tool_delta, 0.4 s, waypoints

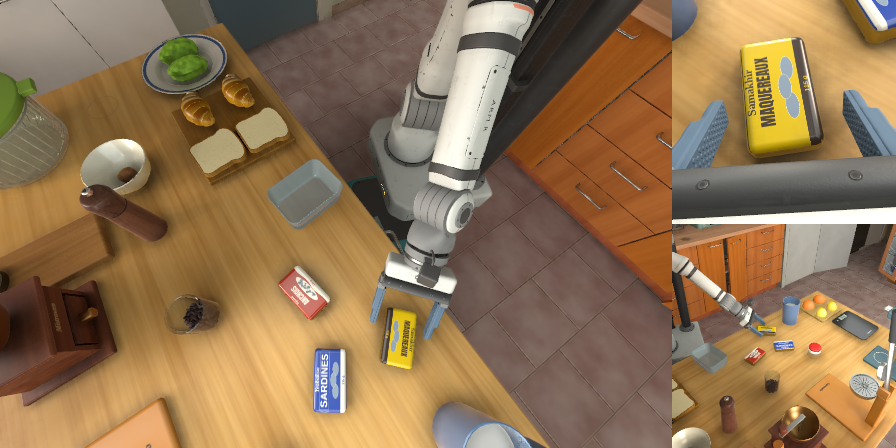R 111 522 15, -22 64 -74, -96 0 29, 88. Camera 551, -1 93 37, 100 1 0

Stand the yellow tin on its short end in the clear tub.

R496500505500500500500
